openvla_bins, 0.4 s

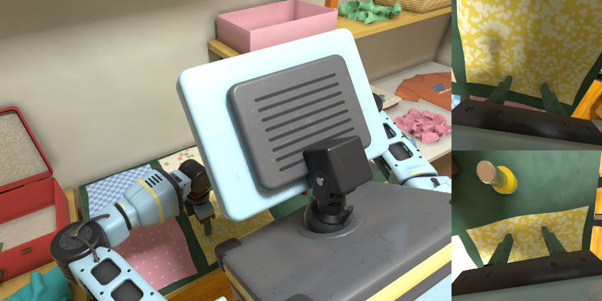R 95 167 959, 6 78 63, 45 54 -71, 60. L -69 227 903, 7 77 64, 45 55 -70, 60. Base. Camera 762, -7 -78 -63

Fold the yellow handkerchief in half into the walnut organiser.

129 135 133 128 128 128 139 128 134 133 128 128 128 139 128 128 128
